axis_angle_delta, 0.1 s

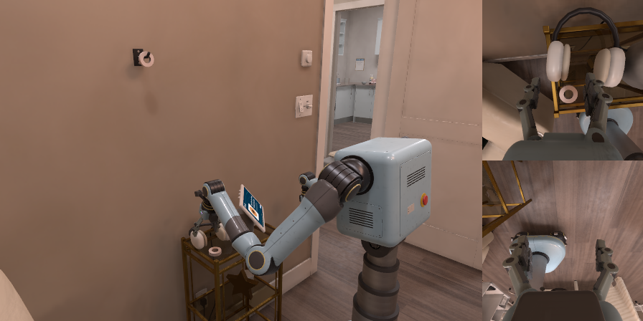R 496 -241 641, -12 0 -99, 0 -100 0, 104. L 564 377 786, 38 -5 -92, -13 -99 0, 76. Camera -445 1075 1451, 71 -64 -29, -67 -74 -1

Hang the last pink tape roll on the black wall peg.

right position: 0.0 0.0 0.0; rotation: -0.49 -0.87 0.02 0.1
left position: -3.5 -1.0 -0.7; rotation: -0.19 -0.23 0.96 3.5
